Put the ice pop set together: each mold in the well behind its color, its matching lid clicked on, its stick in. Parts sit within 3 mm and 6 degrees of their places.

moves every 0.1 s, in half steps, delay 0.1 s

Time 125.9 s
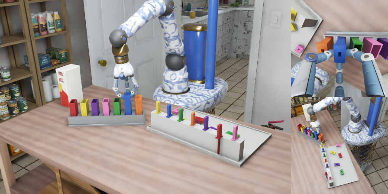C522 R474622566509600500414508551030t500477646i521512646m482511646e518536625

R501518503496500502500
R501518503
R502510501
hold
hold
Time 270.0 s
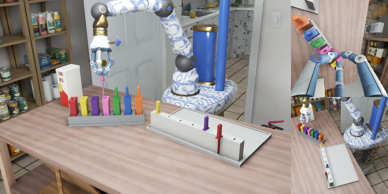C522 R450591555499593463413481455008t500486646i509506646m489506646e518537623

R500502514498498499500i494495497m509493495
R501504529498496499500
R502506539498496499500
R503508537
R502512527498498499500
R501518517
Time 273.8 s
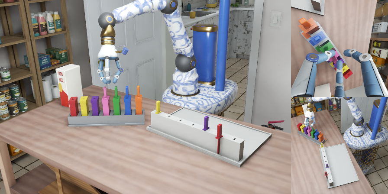C522 R459602558501593464411484458027t500479647i519511647m482511646e524533627

R600500438510520495500
R600506438510520495500
R599508440509520494500
R599508440508520495500
R599508440509520496500
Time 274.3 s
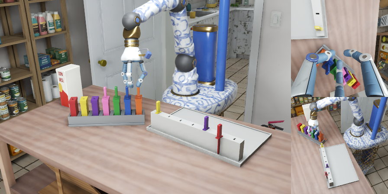C522 R485602542499596472404491474027t500479647i519511647m482511646e533532625

R600508438509520496500
R599510437508522498500
R600508438508522498500
R600508438508522498500
R599508440508520498500
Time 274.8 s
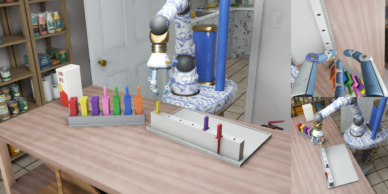C522 R511604526496598481400495492027t500479647i519511647m482511646e538534615

R599510440508520498500
R598512439507520500500
R598514439507522500500
R596520442506520499500
R588524447506518499500
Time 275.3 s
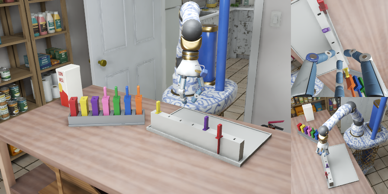C522 R537607511495599490401496510027t500479647i519511647m482511646e546543598

R561530463503512499500
R532534480502508501500
R511520493
hold
R500500500
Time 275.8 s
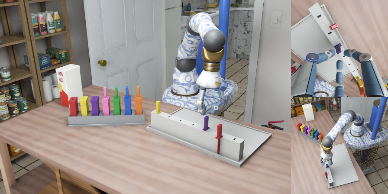C522 R551614503494600494402495521027t500479647i519511647m482511646e552553588

hold
hold
hold
R497516501499500497500
R497534501499502497500
R497542501
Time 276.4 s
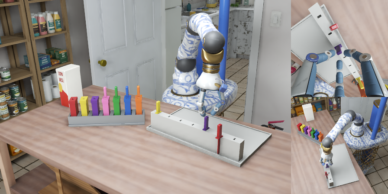C522 R551615503494600493402496520027t500479647i519511647m482511646e552553588

R498536499
R500520500
hold
hold
hold
Rt500505500i495497500m504498500
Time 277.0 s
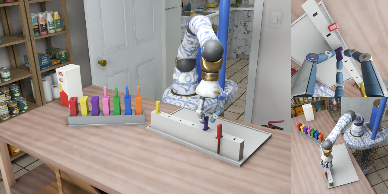C522 R550622502495600493402496521027t500479647i519511647m482511646e552553587

hold
Rt500505500m504498500
Rt500505500i495497500m504497500
Rt500505500i495497500m504498500
Rt500505500i495497500m504498500
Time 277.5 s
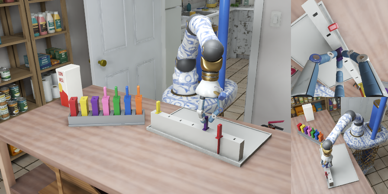C522 R550622502495600493402496521014t500485647i513507647m486508647e552553587

Rt500501500i499500500m505497500
Rt500504497i494496496m505497497
Rt500508495i489493493m510494494
Rt500511495i486492492m511493493
Rt500508497i490494495m509495495
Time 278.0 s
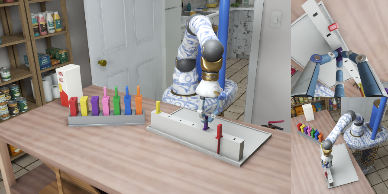C522 R550622502495600493402496521010t500487646i511506647m489507646e552553587

Rm508495495
Rt500508496
hold
hold
R500476500
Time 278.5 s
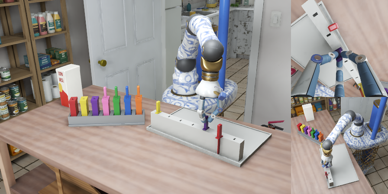C522 R550622502495600493402496521009t500488646i510506647m488507646e552553587

R500450500
R499428502
R497420501
R490418505500498500500t500508496i490493494m510494494
R476422516500496500500t500509495i488492493m511493493
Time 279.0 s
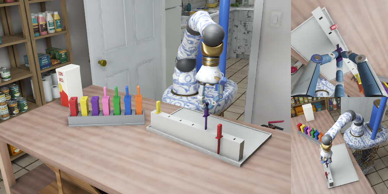C522 R550607502495600493402497521009t500488646i510506647m488507646e551553588

R447438535500490500500t500510495i487491492m513492493
R420456551503486499500t500509495i489493493m510493494
R404468558503484499500t500508496i491494494m509494495
R402474561502484501500t500509496i490493494m510494494
R404478562502482501500t500508496i491494495m509495495
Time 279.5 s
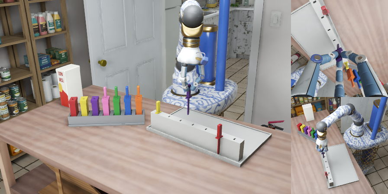C522 R532594513496600493401497510009t500487646i510506646m489506646e545545596

R404478562502482501500t500509496i490493494m510494494
R401480560502482501500t500510495i488492493m512493493
R402482561502482501500t500511495
R402482561502482501500
R402480561502484501500m512492493
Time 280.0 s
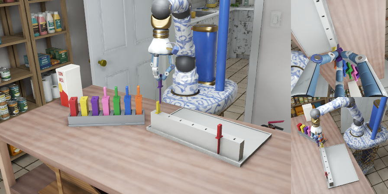C522 R507589529496600492400496494009t500488646i510506646m489506646e537537609

R402480561502484501500
R402482561502482501500t500507496i492494495m508494495
R402482561502482501500
R402480561501482503500t500508496i491494495m509494495
R402480561501484503500t500510495i490493494m510494494
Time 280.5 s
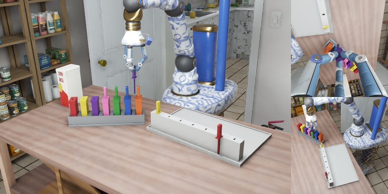C522 R481584545497600492403495478009t500487646i510506646m489506646e529536616

R404480562502484501500t500509496i491494495m509494495
R402482561502482501500t500508496i492494495m508495495
R403486560502482501500t500509496i491494495m509494495
R402494561502482501500t500510495i489493494m511493494
R403504560502482501500t500511495i488492493m512492493
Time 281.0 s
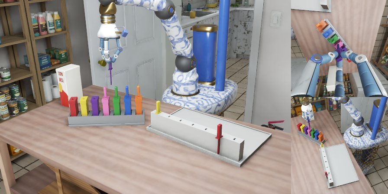C522 R459580560497600492407494464009t500487646i510506646m489506646e519538617

R412526553502484501500t500508496i492494495m508494495
R426546546503488499500t500509496i491494495m509494495
R456552529501492498500t500508496i492494495m508495495
R480546513501496498500
R498526503m509494495
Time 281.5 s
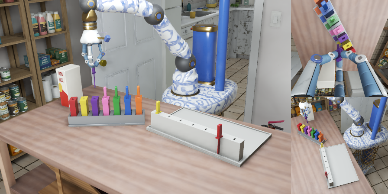C522 R438589573499600493412496453009t500487646i510506646m488506646e506544618

Rm508494495
Rm508494496
hold
hold
R500502486
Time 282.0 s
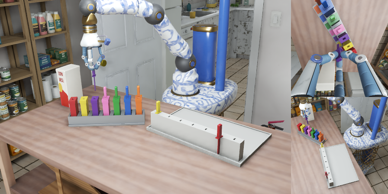C522 R438591573499600493412496452009t500487646i510506646m488506646e506544618

R499506468
R498510458499500497500
R499510460
R501514472
R501518484498500499500
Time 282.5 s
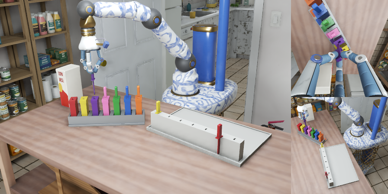C522 R438592565500600493412497452009t500487646i510506646m488506646e503548614

R500520493
R500524500
R502536501
R500550500
R497562501
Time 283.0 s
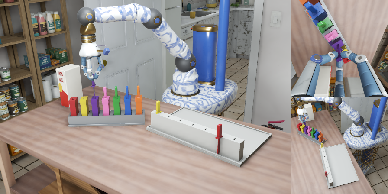C522 R438600563501600493412497452009t500487646i510506646m488506646e504548613

R497564501
R500554500t500509496m510493494
R502540501t500510495i490493494m511492493
R500520500t500509496i491493495m510493494
R500506500t500508496i493494496m508494495
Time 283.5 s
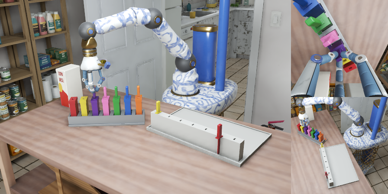C522 R438614563501600493412497452009t500487646i510506646m489506646e504548613

Rt500509496i492494495m509493495
Rt500510495i490493494m510493494
Rt500508496i492494495m509494495
Rt500503499i497498499m503498499
Rt500499500i501500500m499500500
Rt500499500i501501500m499501500
Rt500498500i502501500m498501500
Rt500498500i502501500m498501500
Rt500494500i506503500m495503500
Rt500494500i506504500m494503500
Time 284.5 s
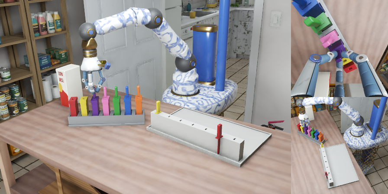C522 R438614563501600493412497452014t500485647i512507646m486507646e504548613

Rm496503500
hold
hold
hold
R500496500
R500478500
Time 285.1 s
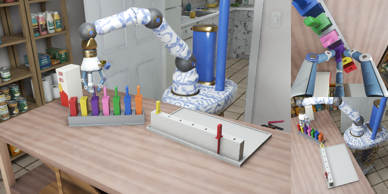C522 R438614563501600493412497452026t500479647i518511646m482511646e504548613

R503458499
R522444495499506502500
R545444488495512504500
R577458480491520506500
R596478475490526508500
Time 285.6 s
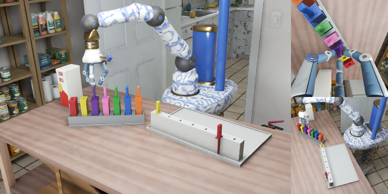C522 R440606562500600492411496455026t500479647i518511646m482511646e509544615

R605496472489530507500
R606504470489530507500
R605510472487530506500
R608512471486528508500
R607512473486528508500
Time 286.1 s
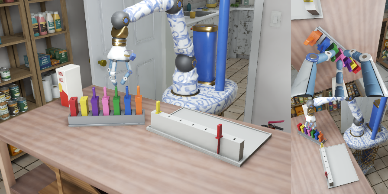C522 R465602555490598484403486479026t500479647i518511646m482511646e530532624

R605512472485528505500
R605516472483530504500
R604520471483528504500
R600524473485526502500
R589528475487524501500
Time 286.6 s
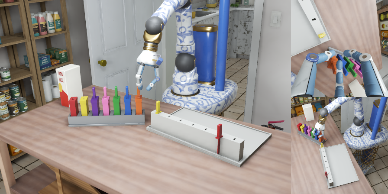C522 R495607547478594473403479509026t500479647i518511646m482511646e542528635

R560532483490516501500
R533532492493508500500
R513520499
R503508499
hold
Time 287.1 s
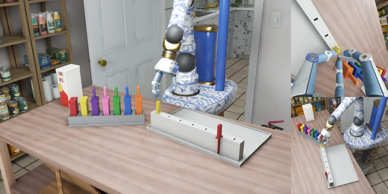C522 R509614543473591469405480523026t500479647i518511646m482511646e544528636

hold
hold
R494508494503502499500
R490516486504504498500
R490526486
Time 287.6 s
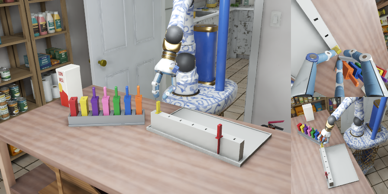C522 R509615543473591470405480523026t500479647i518511646m482511646e544528635

R493530493
R498530499
R500526500
R500516500
hold
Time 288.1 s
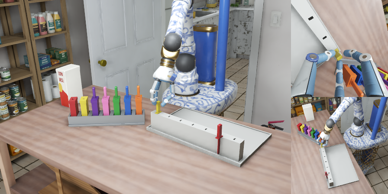C522 R507622541474592471405480524026t500479647i518511646m482511646e543529629

hold
hold
Rt500505500i496498500m503498500
hold
Rt500505500i496498500
Rt500505500i496497500m503498500
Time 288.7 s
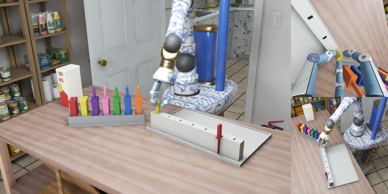C522 R507623541474592471405480524021t500482647i516509646m483510646e543529629

Rt500505500i496497500m503498500
Rt500505500i496497500m503498500
Rt500505500i496497500m504498501
Rt500501499i499499499m501500500
Rt500505497i493496496m505497497
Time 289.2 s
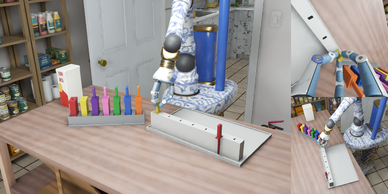C522 R507623541474592471405480524012t500488648i512507648m487508647e543529629

Rt500509495i488493493m510494493
Rt500512494i486492492m513492492
hold
Rt500509496i490494494m510494495
Rt500507497i493495496m508495496
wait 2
R500476500
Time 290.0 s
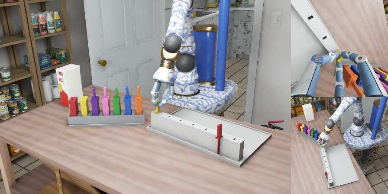C522 R507623541474592471405481524009t500489647i510506646m487507646e543529629

R500450500
R500428500
R498418499
R493412500t500508496i492494495
R484412507500496500500t500509495i490494494m510494494
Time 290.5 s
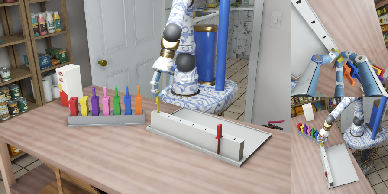C522 R507609541474592471405480524009t500489647i510506646m487507646e544528634

R456420517502488501500t500510494i489493493m511493493
R428430528503482499500m512492493
R407444536503478499500
R399456540502474501500t500509496i491494495m510493495
R396464541501472503500t500508496i492495495m509494495
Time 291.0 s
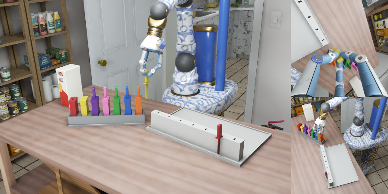C522 R497591545477592469403480514008t500489646i510506646m488507645e543528638

R396470541501472503500t500507497i494496497m508495496
R393472542501472503500t500508496i492495496m509494495
R393472542501472503500t500507497i494495497m508495496
R393472542501474503500
R393472542501474503500
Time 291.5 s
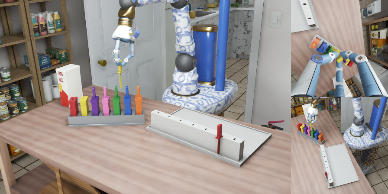C522 R467581557484592465403479488009t500488646i510506646m488507646e536529634

R393474542501472503500t500509496i491495495m509493495
R392480543499472502500t500510495i490494494m510493494
R391494542500472500500t500511494i489494493m511492493
R395510540502472497500
R412542532505474489500
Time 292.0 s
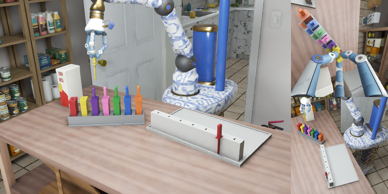C522 R439576568492592462409478464008t500489646i510506646m488507646e515537625

R435568525508480484500i490493495
R464570513508488484500
R486554503507494488500t500508496i492494496m510493494
R500528500t500507497i494496497m507494496
R501510498
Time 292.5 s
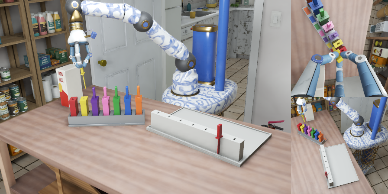C522 R425588573508594467414489450008t500489646i510506646m488507646e493553621

hold
hold
hold
R501502487501500503500
R502506475501502506500
